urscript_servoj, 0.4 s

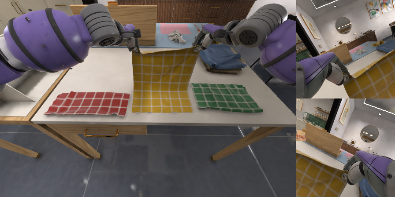R joints 97 55 -57 103 50 -54 48, 650 -203 1016, 35 23 -91, 93 5 37, 0, tips 16 44 122, 21 57 124, 4 55 124, -13 53 122. L joints 113 37 -78 103 37 -63 73, 649 50 1016, 35 -22 -91, -93 5 -37, 0, tips 14 -44 123, 21 -55 125, 4 -56 124, -13 -50 122. Torso joints 378. Base. Head 0 50. Camera 179 0 1252, 64 0 -77, 0 -100 0
servoj([1.6992, 0.9656, -0.9972, 1.8014, 0.8654, -0.9381, 0.8291]) # right
rq_move(255) # right
set_thumb([0.016, 0.044, 0.122]) # right
set_index([0.021, 0.057, 0.124]) # right
set_middle([0.004, 0.055, 0.124]) # right
set_ring([-0.013, 0.053, 0.122]) # right
servoj([1.9652, 0.6504, -1.3557, 1.8017, 0.6414, -1.0967, 1.2674]) # left
rq_move(255) # left
set_thumb([0.014, -0.044, 0.123]) # left
set_index([0.021, -0.055, 0.125]) # left
set_middle([0.004, -0.056, 0.124]) # left
set_ring([-0.013, -0.050, 0.122]) # left
set_torso([0.378])
set_base([0.000, 0.000, 0.0000])
set_head([-0.0015, 0.8721])

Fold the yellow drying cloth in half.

servoj([1.6711, 0.8888, -1.0153, 1.6582, 0.8360, -0.8552, 0.7742]) # right
set_thumb([0.017, 0.056, 0.117]) # right
set_index([0.021, 0.048, 0.121]) # right
set_middle([0.004, 0.053, 0.122]) # right
servoj([1.9159, 0.5997, -1.3665, 1.6554, 0.6026, -0.9919, 1.2283]) # left
set_thumb([0.017, -0.058, 0.117]) # left
set_index([0.020, -0.045, 0.121]) # left
set_middle([0.004, -0.052, 0.123]) # left
set_head([0.0004, 0.8694])
